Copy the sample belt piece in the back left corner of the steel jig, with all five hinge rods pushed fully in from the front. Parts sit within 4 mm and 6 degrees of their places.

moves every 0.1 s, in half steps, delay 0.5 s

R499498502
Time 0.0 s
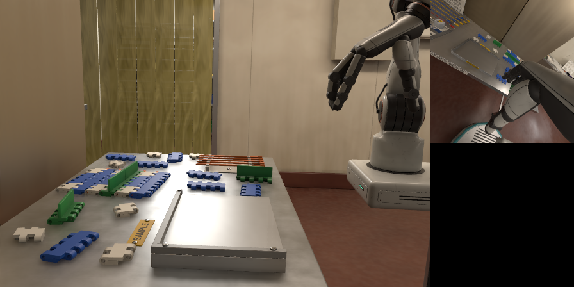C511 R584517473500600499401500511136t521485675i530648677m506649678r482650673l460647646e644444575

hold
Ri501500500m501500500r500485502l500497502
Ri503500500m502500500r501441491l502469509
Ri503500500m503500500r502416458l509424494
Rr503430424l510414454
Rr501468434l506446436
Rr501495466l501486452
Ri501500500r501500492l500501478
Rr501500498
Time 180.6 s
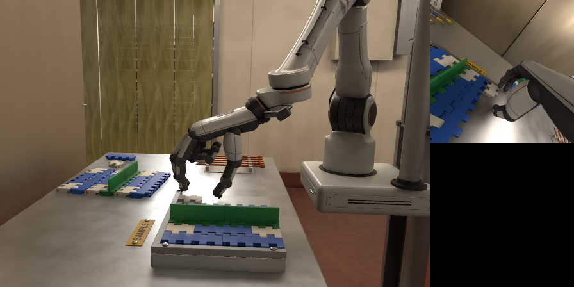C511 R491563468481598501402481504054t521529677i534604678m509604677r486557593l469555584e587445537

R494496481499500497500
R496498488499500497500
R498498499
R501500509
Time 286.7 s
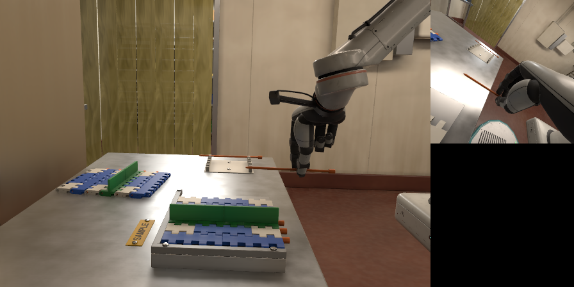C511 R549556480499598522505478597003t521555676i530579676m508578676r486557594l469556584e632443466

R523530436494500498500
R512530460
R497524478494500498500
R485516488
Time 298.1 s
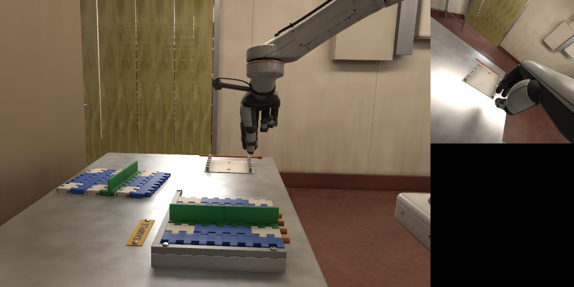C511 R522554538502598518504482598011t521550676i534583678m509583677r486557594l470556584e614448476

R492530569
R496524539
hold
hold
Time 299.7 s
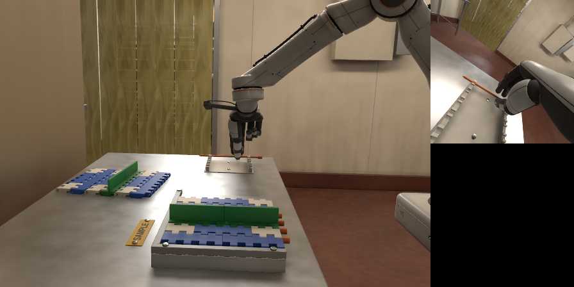C511 R516568578501597524505476597012t521550676i534583678m509583677r486557594l470556584e597459493

hold
hold
R503498497t500500501
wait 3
R502496501
R502494501
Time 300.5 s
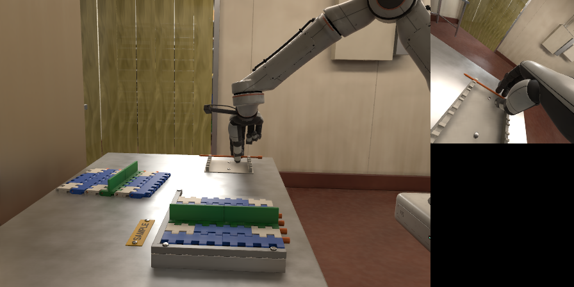C511 R516571578501597525505475597011t521550676i534583678m509583677r486557594l470556584e596459493

hold
hold
R501498498
hold
hold
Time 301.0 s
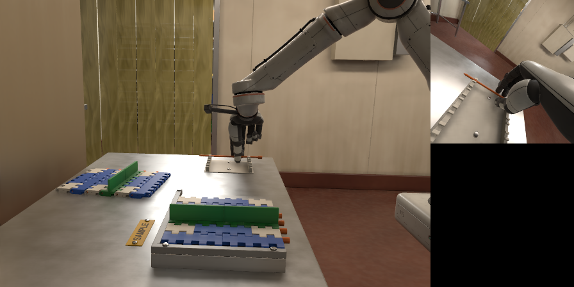C511 R516570578501597525505475597011t521551677i534583678m509583677r486557594l470556584e597459493

hold
Rt501505499i499498499m499498499
hold
Ri499498499m499498499
Rt501505499i499498499m500498499
Rt501505499i499498499m500498499
Ri499498499m500498499
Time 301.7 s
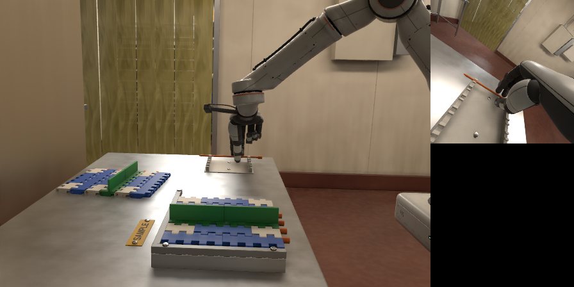C511 R516570578501597525505475597011t521551677i534583678m509583677r486557594l470556584e597459493

Rt500505499i499498499m500498499
hold
hold
R503488499t500503498
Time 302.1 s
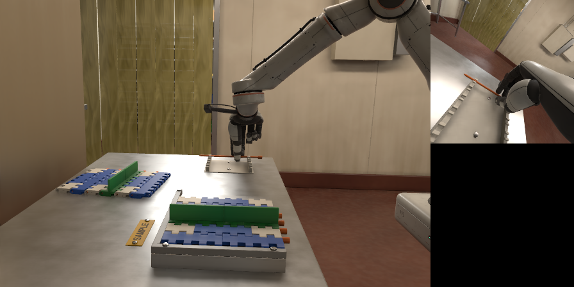C511 R516570578501597525505475597003t522556676i532581677m508581676r486557594l470556584e597459493

R503476497
R508466484t500503499
R515460463
R525462430498500499500
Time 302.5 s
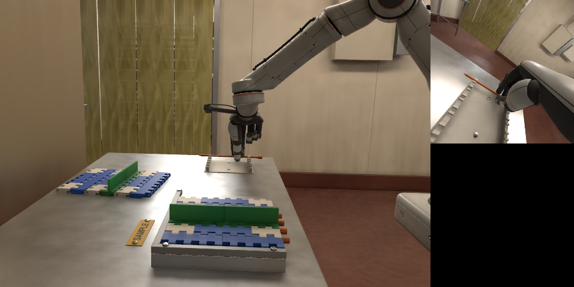C511 R516570578501597525505475597002t522557676i531581676m508581676r486557594l470556584e597459493

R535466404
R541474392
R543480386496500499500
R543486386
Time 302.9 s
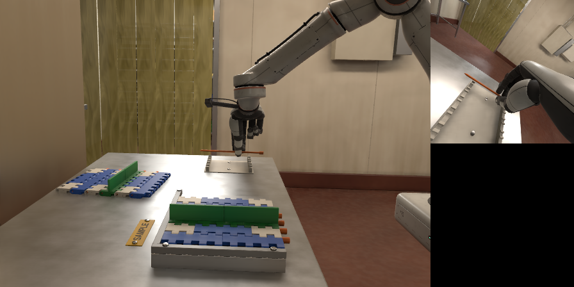C511 R517565576501597525505475597003t522556676i531580676m508580676r486557594l470556584e599457491

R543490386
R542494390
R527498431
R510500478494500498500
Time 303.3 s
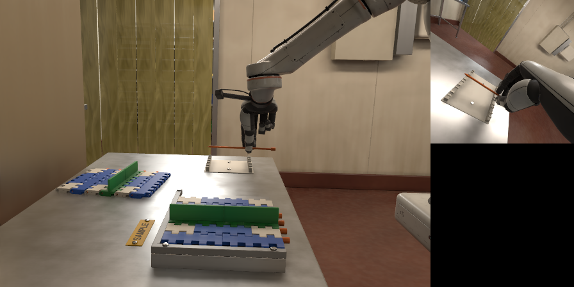C511 R524558554500597525505475597000t522558676i531580676m508580676r486557594l470556584e610450482

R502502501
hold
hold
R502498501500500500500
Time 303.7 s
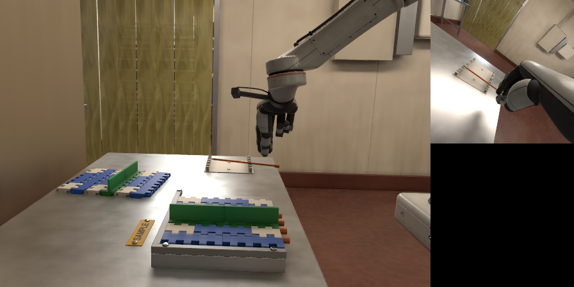C511 R532556533500597524505476597000t522560675i531579676m508579675r486557594l470556584e622445474

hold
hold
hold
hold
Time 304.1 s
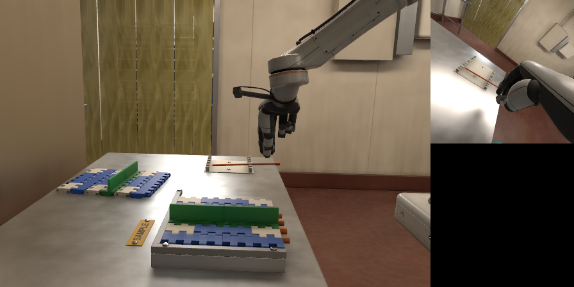C511 R534556530501597522505478597000t522560675i531579676m508579675r486557594l470556584e623445473

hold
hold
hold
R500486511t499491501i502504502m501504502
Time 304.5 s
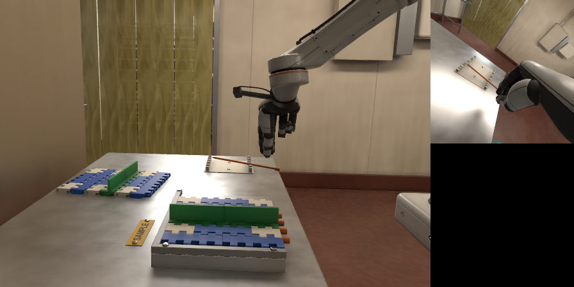C511 R534556530501597522505478597000t522560675i531579676m508579675r486557594l470556584e623445473

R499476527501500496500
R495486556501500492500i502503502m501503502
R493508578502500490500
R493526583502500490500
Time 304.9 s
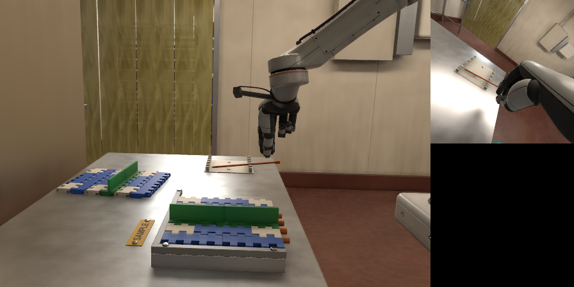C511 R534556530501597522505478597000t522560675i531579676m508579675r486557594l470556584e623445473

R496536571503500492500
R498536548504500495500
R499530525
R501516509502500501500
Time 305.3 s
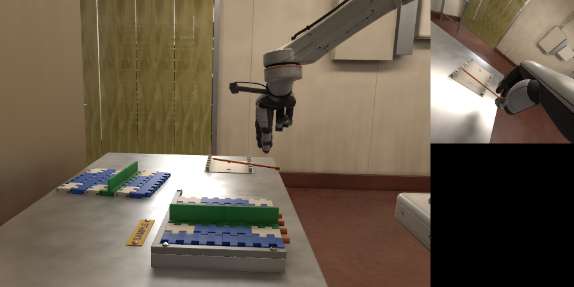C511 R533554539505597523504477597010t521551676i533583678m509582678r486557594l470556584e622445474

hold
hold
hold
hold
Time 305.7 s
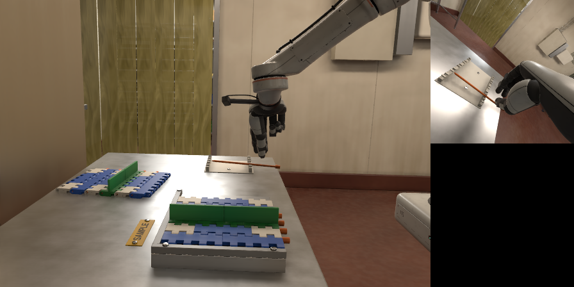C511 R532560551511597523503477597010t521551676i534582678m509583678r486557594l470556584e612449480

hold
hold
hold
R494506498500512500500
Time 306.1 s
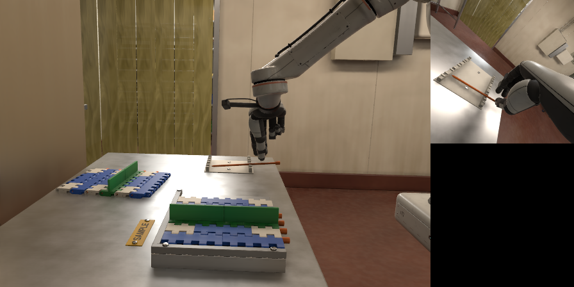C511 R532563553510597524503476597010t521551676i534582678m509583678r486557594l470556584e611449481

R489516494500524500500
R490522492500524500500
R494522494502516501500
R499522497500508500500
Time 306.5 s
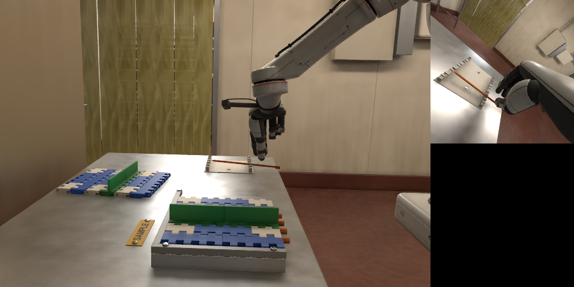C511 R532563553510597524503476597010t521551676i534582678m509583678r486557594l470556584e611449481

R500520500
R502510501
hold
hold
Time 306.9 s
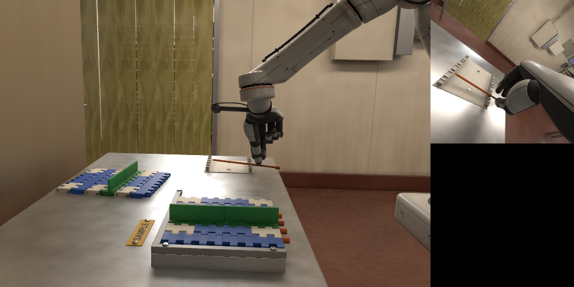C511 R530566551513597522517476596010t521551676i534582678m509583678r486557594l470556584e604453482

Rt500503500i499498499m499498499
Rt501505499
Ri499498499m499498499
Rt501505499i499498499m500498499
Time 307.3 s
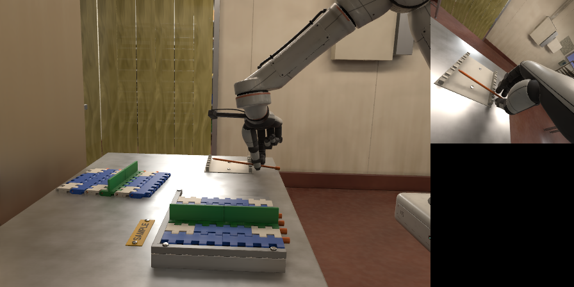C511 R530570551514597522519476595010t521551676i534582678m509583678r486557594l470556584e600455483

Rt501505499i499498499m500498499
Rt501505499i499498499m500498499
Rt501505498i499498499m500498499
Rt501505498i499498499m500498499
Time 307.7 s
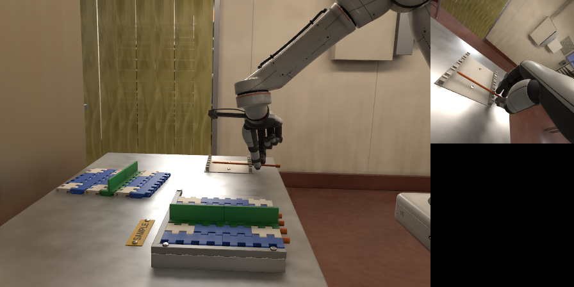C511 R530570551514597522519476595005t521554676i533581677m508581677r486557594l470556584e600455482

Rt501505498i499498499m500498499
Rt500503499i499498499m500498499
Ri499498499m500498499
Rt501502500i500498499m500498499
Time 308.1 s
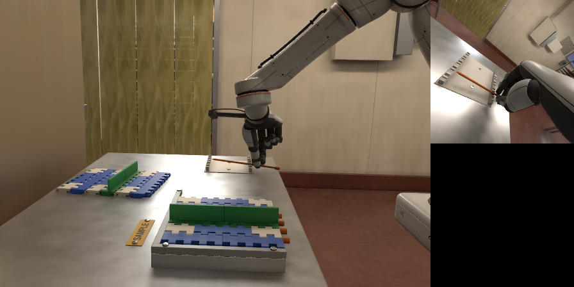C511 R530570551514597522519476595000t522560675i532579676m508579676r486557594l470556584e600455482

Rt501501500
Rt500499500i500501500m500499500
Rt499498499i500502500m500501500
R502498501i500503501
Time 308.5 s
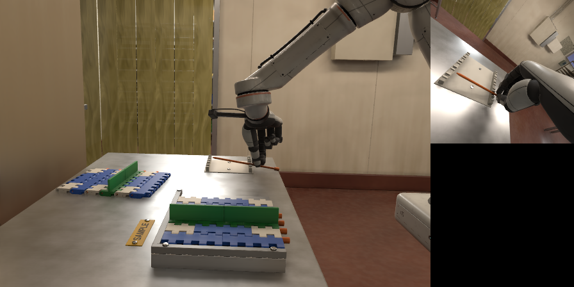C511 R530570551514597522519476595000t523563673i530578675m508577675r486557594l470556584e600455482

hold
R502496501t499493502i502503502m500504502
Rt499490503i502503502m501505503
Rt499490503i502502502m501505503
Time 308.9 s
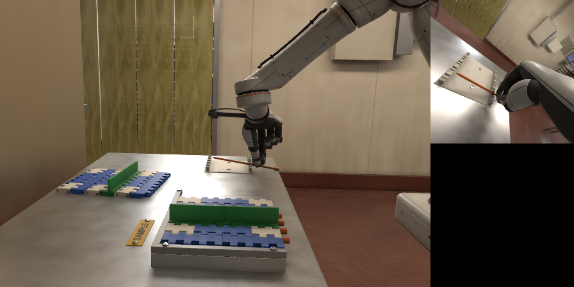C511 R530569551514597522519476595000t523562673i530578675m508576675r486557594l470556584e600455482

Ri501501501
hold
Rt501503499i499498499m499498499
hold
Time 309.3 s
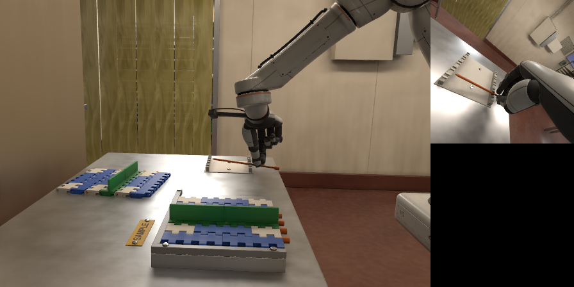C511 R530569551514597522519476595001t522558674i532581677m508579676r486557594l470556584e601455482

Ri499498499
Rt500503500i499498499m499498499
Rt500502500i499498499m500498499
Rt500502500i499498499m500498499
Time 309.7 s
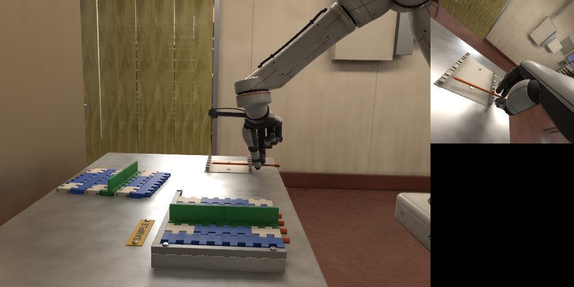C511 R530569551514597522519476595011t521550676i533583678m509583678r486557594l470556584e601455482

Rt501503499i499498499m500498499
Ri499498499m500498499
Rt500503499i499498499m500498499
Rt500502500i500498499m500498499
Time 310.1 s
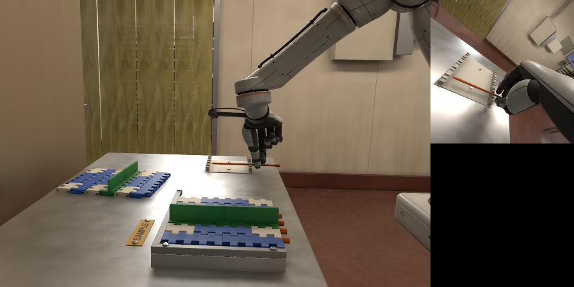C511 R530569551514597522519476595004t522554675i531580677m508580676r486557594l470556584e601455482

Rt500502500i500497499m500498499
Rm500498499
Rt500503500m500498499
Rt500503499i500498499m500498499
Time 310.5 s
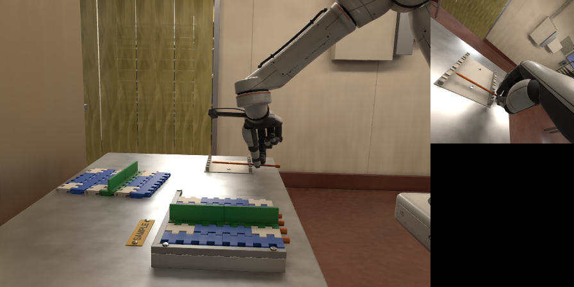C511 R530569551514597522519476595000t523557674i530578675m508578675r486557594l470556584e601455482

Rt501503499m500498499
Rt501504499i500498499m500498499
Rt501503499i500498499m500498499
Rt498489503i502509504m501510505
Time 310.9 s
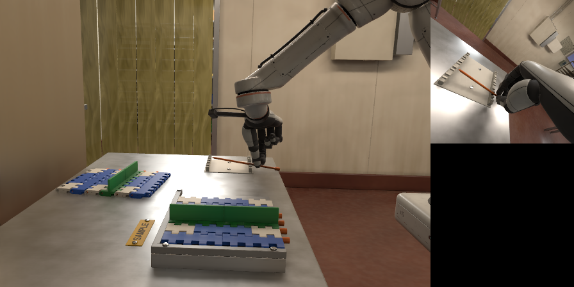C511 R530569551514597522519476595000t522559674i530576675m508575674r486557594l470556584e601455482

Rt498488503
Rt499490502i503507503
R503498499501498503500
R504498499501494503500m500501500
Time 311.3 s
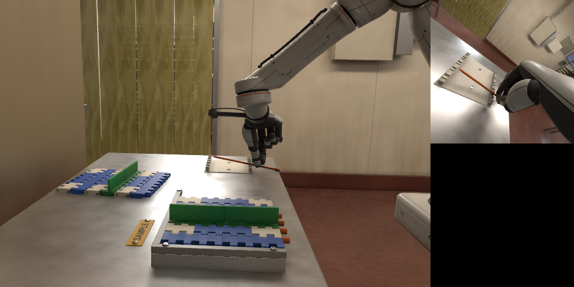C511 R530569551514597522519476595000t523560674i530575674m508574673r486557594l470556584e601455482

R508498501501492504500
R509498503501490504500
R509500503502486507500
R510500502502486507500
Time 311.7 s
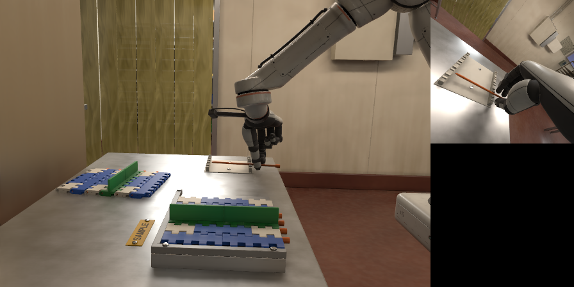C511 R530569551514597522519476595013t521549677i533584678m509583678r486557594l470556584e601455482

R510500502500486506500
R508502501500488506500
R508502501501490504500
R506502500501494504500
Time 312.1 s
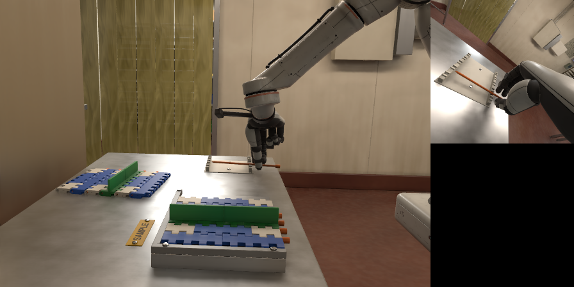C511 R531569552509597523513476596014t522549677i534584678m509584678r486557594l470556584e604453482

hold
hold
hold
Rt499501500i499498499m499498499
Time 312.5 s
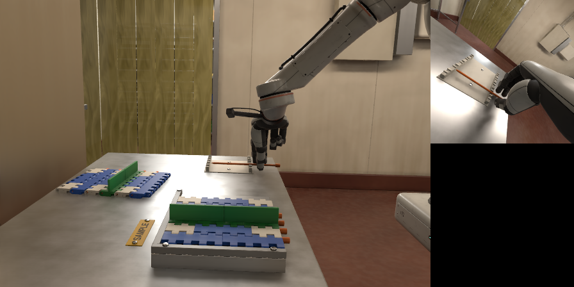C511 R532570552502597524504476597014t522549677i534584678m509584678r486557594l470556584e610450481

Rt500505499
Ri499498499m499498499
Rt501505499i499498499m500498499
Rt501505499i499498499m500498499
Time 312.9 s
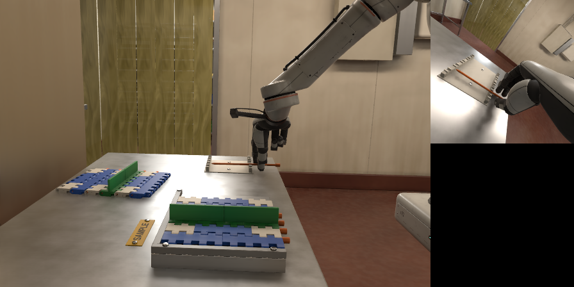C511 R532570552500597525503475597014t522549677i534584678m509584678r486557594l470556584e611449481

Rt501505499i499498499m500498499
Rt501505499i499498499m500498499
Rt500505498m500498499
Ri499498499
